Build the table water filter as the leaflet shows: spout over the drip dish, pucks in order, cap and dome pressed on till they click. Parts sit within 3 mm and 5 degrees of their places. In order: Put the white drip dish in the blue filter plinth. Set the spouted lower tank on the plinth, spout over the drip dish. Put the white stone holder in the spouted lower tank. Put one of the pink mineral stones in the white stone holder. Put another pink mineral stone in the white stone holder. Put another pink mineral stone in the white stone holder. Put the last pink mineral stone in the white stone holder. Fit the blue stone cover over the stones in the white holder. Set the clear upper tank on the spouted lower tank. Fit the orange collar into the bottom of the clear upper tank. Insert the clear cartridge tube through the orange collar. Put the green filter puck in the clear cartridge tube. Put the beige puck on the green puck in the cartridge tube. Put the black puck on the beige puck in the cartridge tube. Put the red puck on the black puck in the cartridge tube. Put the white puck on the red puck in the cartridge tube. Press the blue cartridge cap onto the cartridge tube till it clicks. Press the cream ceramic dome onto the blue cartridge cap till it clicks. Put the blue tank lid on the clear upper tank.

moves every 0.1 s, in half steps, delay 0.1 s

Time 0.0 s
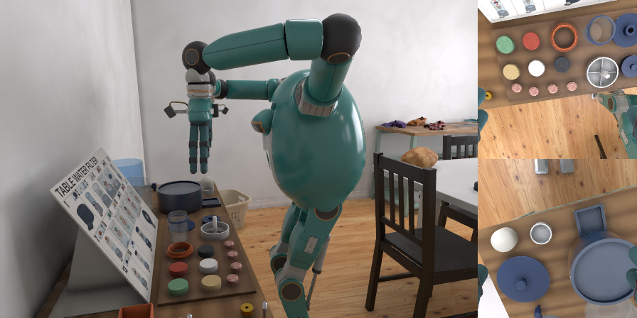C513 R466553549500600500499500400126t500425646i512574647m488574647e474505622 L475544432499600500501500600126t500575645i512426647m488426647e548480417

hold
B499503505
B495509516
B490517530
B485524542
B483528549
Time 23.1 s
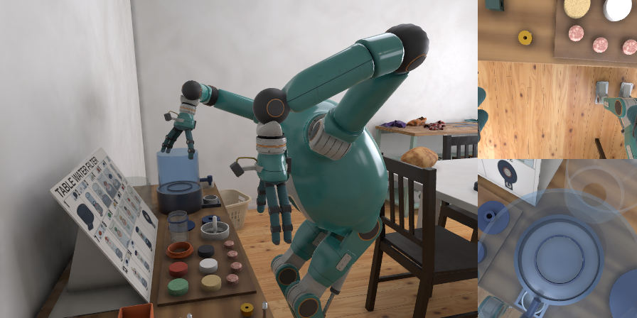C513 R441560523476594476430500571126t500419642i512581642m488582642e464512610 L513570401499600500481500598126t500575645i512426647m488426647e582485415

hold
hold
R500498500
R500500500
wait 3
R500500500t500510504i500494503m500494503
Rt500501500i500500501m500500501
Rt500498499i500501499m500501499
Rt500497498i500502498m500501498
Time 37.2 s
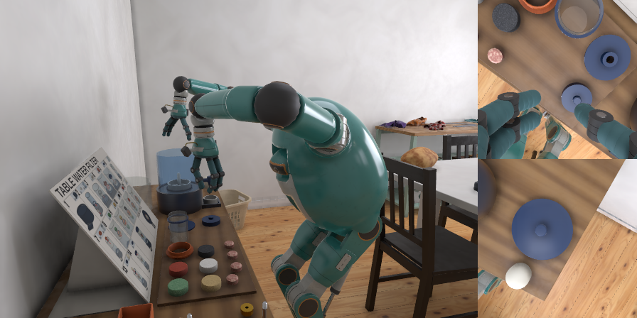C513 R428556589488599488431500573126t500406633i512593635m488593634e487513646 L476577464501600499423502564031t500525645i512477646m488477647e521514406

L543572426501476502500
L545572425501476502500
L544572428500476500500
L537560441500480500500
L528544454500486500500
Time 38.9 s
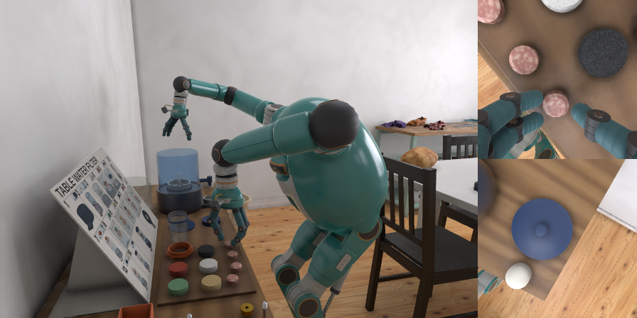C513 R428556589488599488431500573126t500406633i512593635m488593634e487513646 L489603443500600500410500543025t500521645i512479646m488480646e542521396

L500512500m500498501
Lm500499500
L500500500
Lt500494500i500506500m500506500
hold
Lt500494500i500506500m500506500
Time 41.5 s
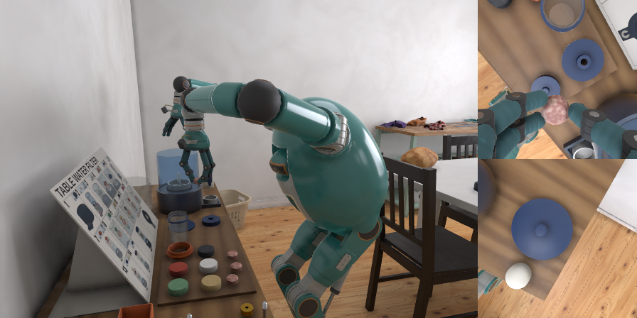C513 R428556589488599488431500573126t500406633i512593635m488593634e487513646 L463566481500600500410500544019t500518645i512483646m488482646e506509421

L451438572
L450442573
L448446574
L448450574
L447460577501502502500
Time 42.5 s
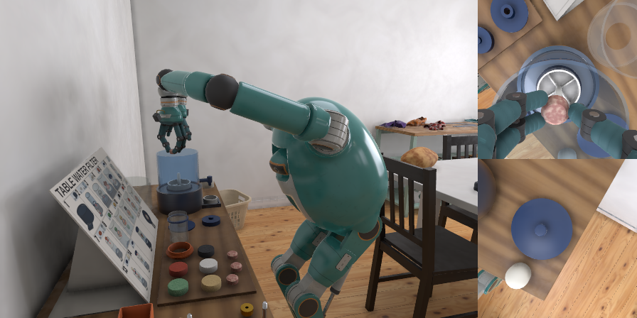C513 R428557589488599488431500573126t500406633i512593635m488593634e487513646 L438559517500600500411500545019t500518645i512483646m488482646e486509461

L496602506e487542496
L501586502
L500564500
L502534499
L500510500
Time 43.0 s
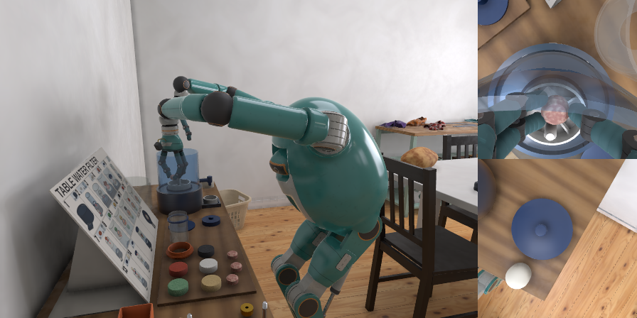C513 R428556589488599488431500573126t500406633i512593635m488593634e487513646 L438579518500600500411500546019t500518645i512483646m488482646e484517459

L499500498500500500500
hold
hold
L502502499
L503506496
L501510497
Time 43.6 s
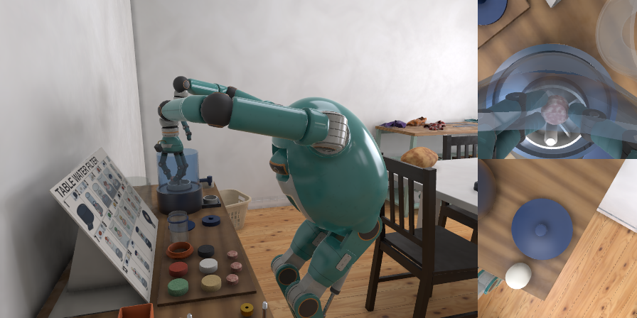C513 R428556589488599488431500573126t500406633i512593635m488593634e487513646 L438579518500600500411500546019t500518645i512483646m488482646e484518459

L500510500
L501510502
L500510500t500494498i500503499m500505499
L500508500t500498500i500501500m500502500
Lt500501500i500499500m500499500
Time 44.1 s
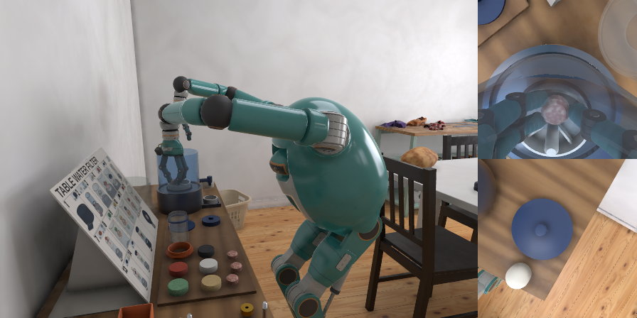C513 R428556589488599488431500573126t500406633i512593635m488593634e487513646 L438582518500600500411500545020t500519645i512483646m488481647e484519459

Lt500502500i500498500m500498500
Lt500503500i500497500m500497500
hold
Li500498500m500499500
Li500498500
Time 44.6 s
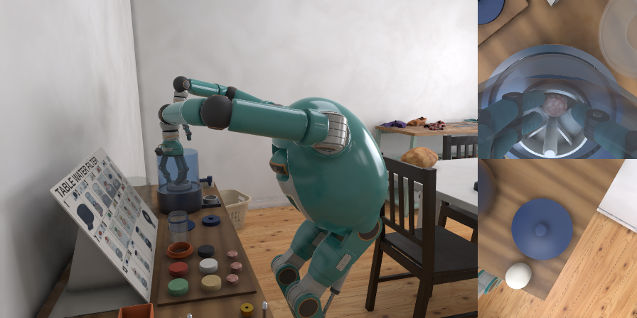C513 R428556589488599488431500573126t500406633i512593635m488593634e487513646 L438582518500600500411500546026t500522646i512480647m488478647e484519459

Lt500501500
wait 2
L504496500494500496500t500495500i500505500m500506500
L508492498485500492500
L512490501477500489500t500495500i500505500m500506500
L512492501471498488500t500498500i500501500m500502500
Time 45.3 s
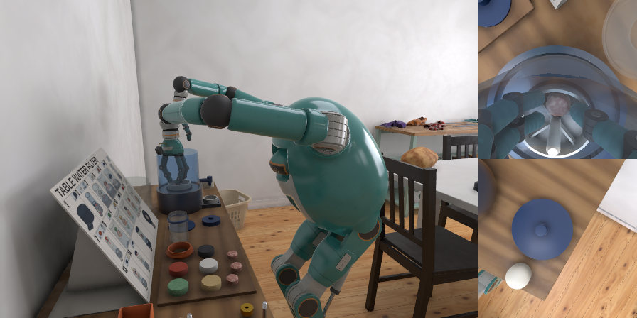C513 R428556589488599488431500573126t500406633i512593635m488593634e487513646 L439581517504600493411507545019t500519646i512482647m488483647e483518464

L513498500473498487500t500495499i500504499m500504499
L512500501478498489500t500498499i500501499m500502499
L506506499487498493500t500495499i500504499m500504499
L502508499t500499500i500500501m500501500
L499508498498500501500t500497499i500502500m500502499
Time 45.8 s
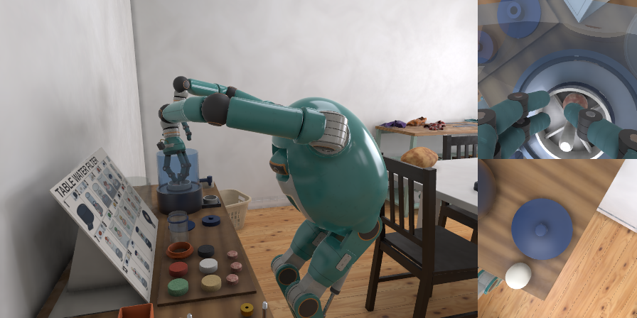C513 R428556589488599488431500573126t500406633i512593635m488593634e487513646 L442581517513596475412523541010t500514645i512486646m488487646e482519475

L500508500t500502501i500500501m500498501
hold
Lm500498501
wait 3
L500502500
hold
hold
L499502498t500501500
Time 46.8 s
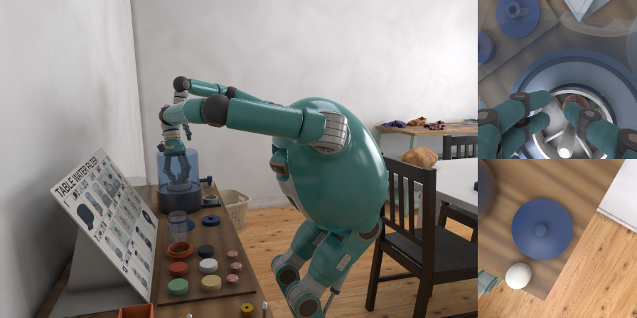C513 R428556589488599488431500573126t500406633i512593635m488593634e487513646 L442582517512596474412522541012t500514645i512486647m488486647e482519475

hold
L496502497
L496500497
Lt500502501
hold
L500498500t500502501
L500496500
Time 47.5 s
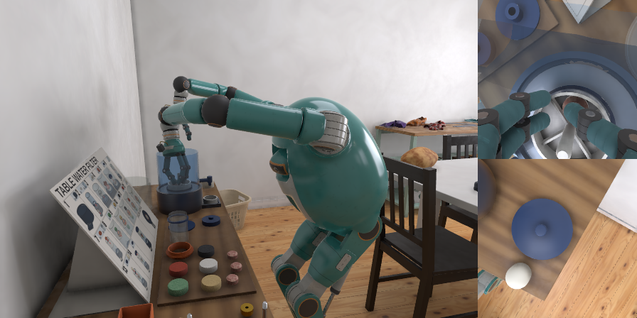C513 R428556589488599488431500573126t500406633i512593635m488593634e487513646 L442582516512596474412522541012t500515646i512486647m488486647e482519475

L500492500
L500488500
L497488499505500502500t500499500
L494492501514502506500
L490494503523502511500
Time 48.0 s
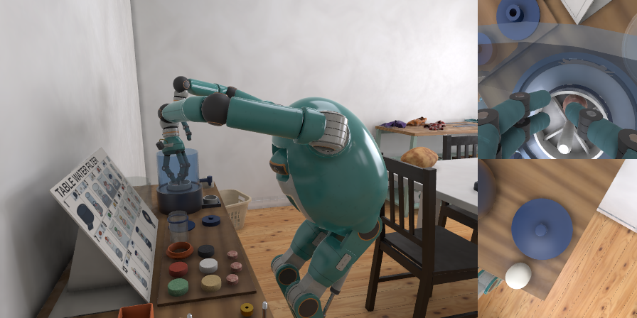C513 R428556589488599488431500573126t500406633i512593635m488593634e487513646 L441580517510597479411519542013t500516646i512486647m488486647e483518472

L487496502530502514500t500503500i500496500m500496500
L487500502527502513500t500508500i500492500m500492500
L490504503522502511500
L495504503514500506500
L500502500505500502500
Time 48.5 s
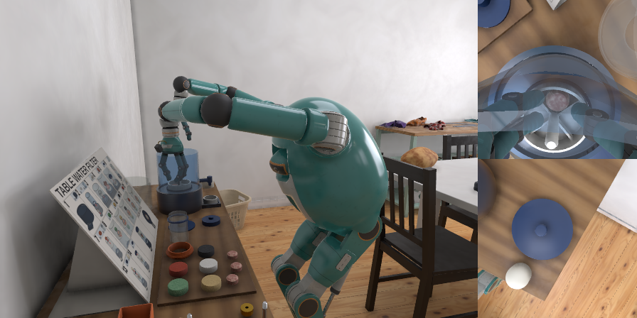C513 R428556589488599488431500573126t500406633i512593635m488593634e487513646 L438580518500600500411500546027t500523646i512479647m488479647e484518459

hold
hold
L498474501
L498446501
L500418500
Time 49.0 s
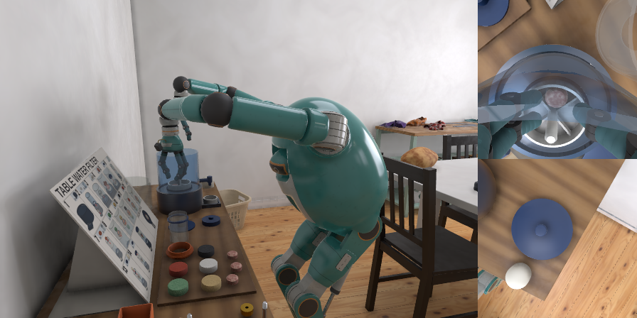C513 R428556589488599488431500573126t500406633i512593635m488593634e487513646 L438574518500600500411500546028t500523646i512478647m488478647e484515459

L502402495t500501500i500499500m500499500
L511400481
L524412463500498500500m500499500
L538440438e530460440
L548470419499498498500
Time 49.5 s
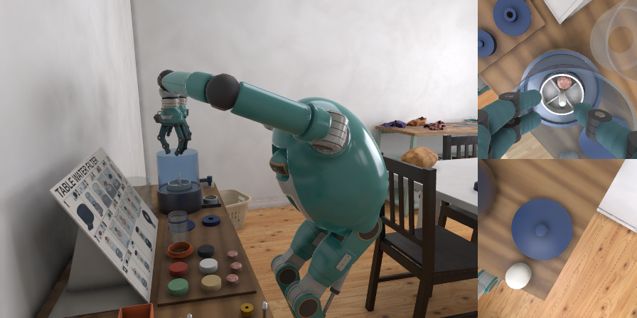C513 R428557589488599488431500573126t500406633i512593635m488593634e487513646 L443551510499600500411499545030t500524646i512477647m488477647e490504453

L555498409501498497500
L556516411501498497500
L554532412499496498500
L552542417
L549550421
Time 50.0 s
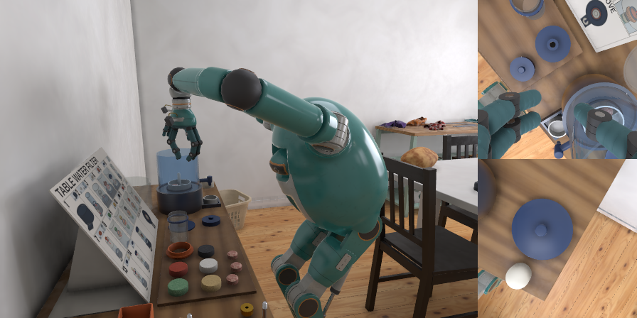C513 R428556589488599488431500573126t500406633i512593635m488593634e487513646 L457556486500600500410500543030t500524646i512477647m488477647e502505427

L548556422499498498500
L548558422e561522431
L548558422502498499500e567518437
L548558424500498500500
L548558424499498498500
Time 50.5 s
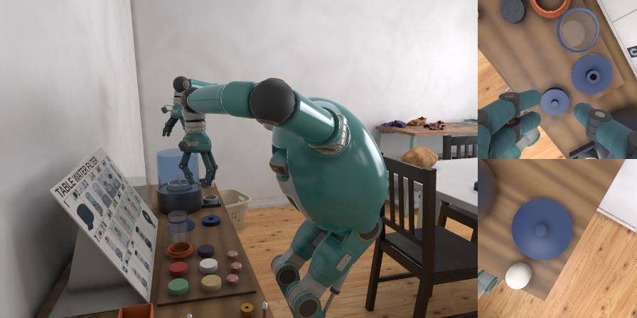C513 R428556589488599488431500573126t500406633i512593635m488593634e487513646 L470572465500600500409500541030t500524646i512477647m488477647e519512409

L548556422499498498500
L548558422500498500500
L548558424500498500500
L548558424500496500500
L548556422
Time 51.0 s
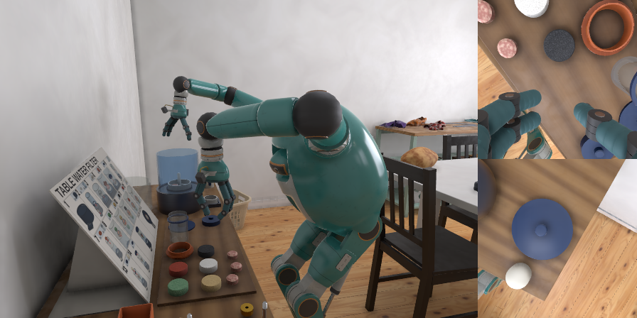C513 R428556589488599488431500573126t500406633i512593635m488593634e487513646 L483588444500600500408500539030t500524646i512477647m488477647e540517397

L547556424
L540546437500498500500
L530534453
L516520474
hold
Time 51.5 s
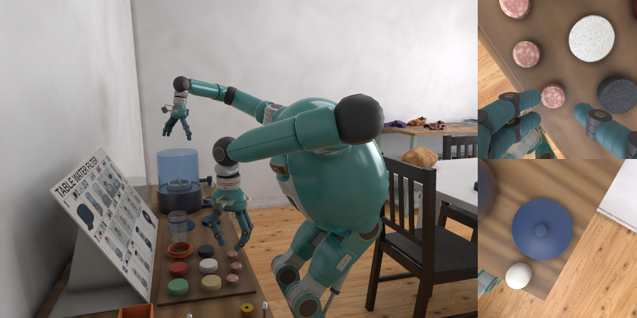C513 R428556589488599488431500573126t500406633i512593635m488593634e487513646 L491599429500600500407500538030t500524646i512477647m488477647e554518394

hold
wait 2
L498502501t500499500i500501500m500501500
L499506503499500498500
L501514502
L500520500
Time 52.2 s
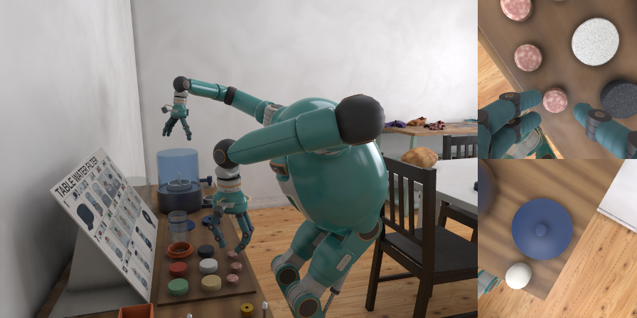C513 R428556589488599488431500573126t500406633i512593635m488593634e487513646 L491600430501600500407501538029t500523646i512478647m488478647e553519394

L500524500
L500522500
L500514500
hold
hold
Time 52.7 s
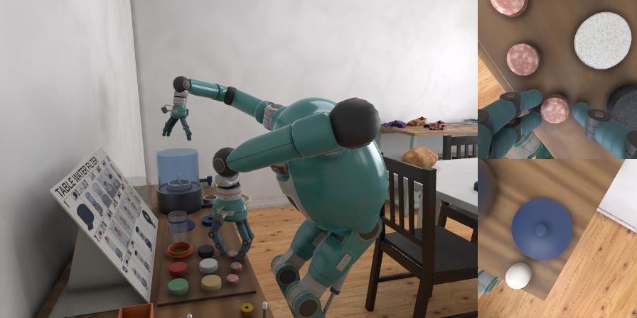C513 R428556589488599488431500573126t500406633i512593635m488593634e487513646 L491604430501600500407501538028t500523646i512478647m488478647e551520394

Lt500495500i500505500m500505500
Lt500494500i500506500
Lt500494500i500506500m500506500
Lt500498499i500501499m500502499
Lt500495497i500503498m500504498
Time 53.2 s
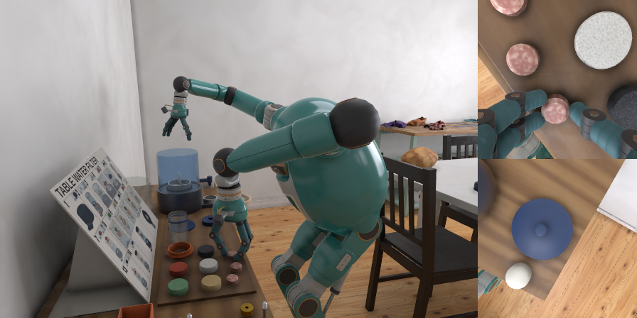C513 R428556589488599488431500573126t500406633i512593635m488593634e487513646 L491604430501600500407501538021t500519646i512482647m488481647e551520394

Lt500492496i500505497m500506497
Lt500491497i500506498m500507498
hold
hold
L495478512
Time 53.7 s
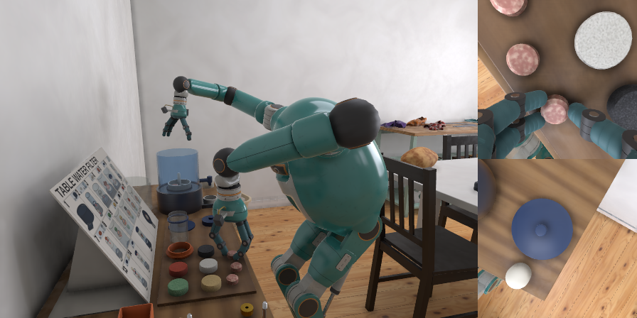C513 R428556589488599488431500573126t500406633i512593635m488593634e487513646 L491604430501600500407501538019t500518645i512483646m488481647e551520394

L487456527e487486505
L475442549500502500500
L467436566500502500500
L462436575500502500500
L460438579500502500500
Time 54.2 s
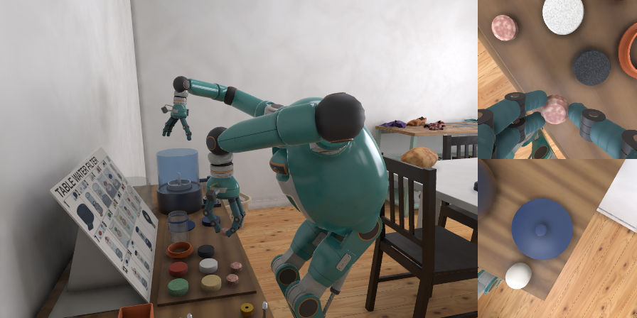C513 R428556589488599488431500573126t500406633i512593635m488593634e487513646 L485589443500600500408500539019t500518645i512483646m488481647e541517397

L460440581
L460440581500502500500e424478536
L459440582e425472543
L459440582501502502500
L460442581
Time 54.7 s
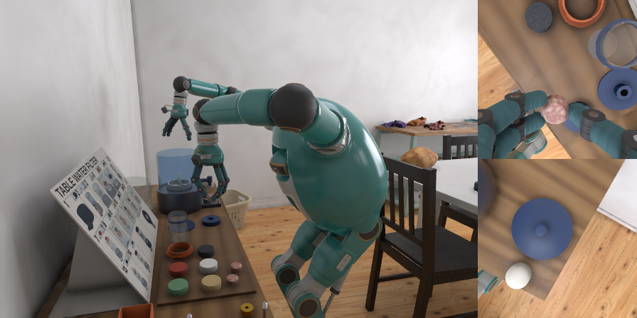C513 R428556589488599488431500573126t500406633i512593635m488593634e487513646 L474573465500600499409500540017t500517645i512483646m488483646e521512407

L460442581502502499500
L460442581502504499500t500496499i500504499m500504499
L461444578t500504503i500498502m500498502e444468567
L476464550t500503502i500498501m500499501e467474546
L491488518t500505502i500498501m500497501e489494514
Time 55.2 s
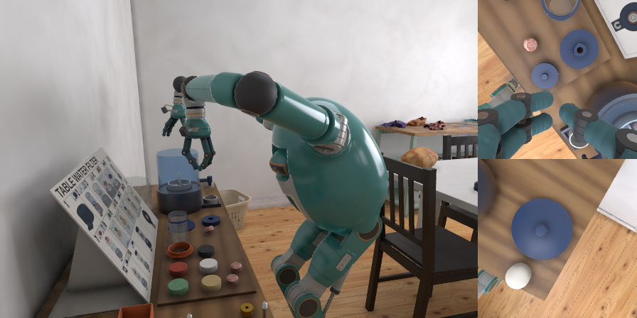C513 R428556589488599488431500573126t500406633i512593635m488593634e487513646 L465559485500600500409500542009t500513645i512487646m488487646e506505423

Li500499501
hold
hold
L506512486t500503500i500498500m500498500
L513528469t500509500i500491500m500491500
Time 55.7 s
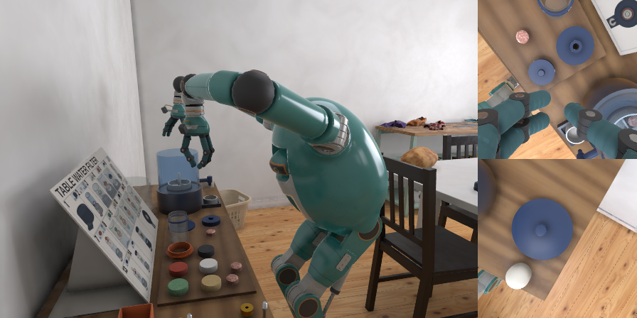C513 R428556589488599488431500573126t500406633i512593635m488593634e487513646 L465560484500600500409500542013t500516645i512485647m488485646e507506421

L520556456t500509500
L522582451500502500500
L523594448
L521596449
L521596449e532534466
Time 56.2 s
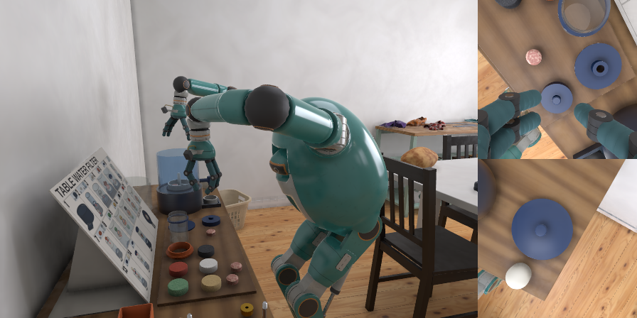C513 R428556589488599488431500573126t500406633i512593635m488593634e487513646 L471581471500600500410500543031t500525645i512477647m488477646e514516410

L522592451500502500500
L519576459
L514558470
L507532483
hold
